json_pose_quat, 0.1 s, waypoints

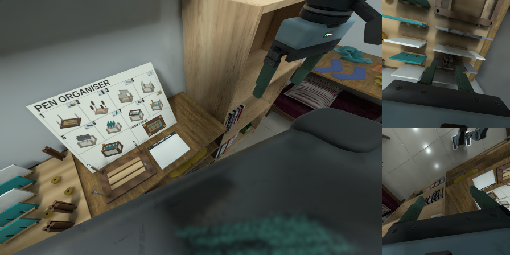R 289 -320 359, 0 0 -100, 0 100 0, 110. L 439 612 129, -1 0 -100, -23 97 0, 46. Base. Head -24 53. Camera 136 -30 543, 54 -25 -80, -41 -91 0
{"right": {"position": [0.289, -0.320, 0.359], "rotation": [0.000, 0.000, 1.000, 0.000], "gripper": 0.110}, "left": {"position": [0.439, 0.612, 0.129], "rotation": [0.005, 0.116, -0.993, 0.002], "gripper": 0.046}, "base": [0.000, 0.000, 0.000], "head": [-0.422, 0.931]}

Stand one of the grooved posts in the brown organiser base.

{"right": {"position": [0.290, -0.321, 0.359]}, "left": {"position": [0.438, 0.617, 0.128], "rotation": [0.005, 0.116, -0.993, 0.000]}, "base": [0.000, 0.001, 0.001]}
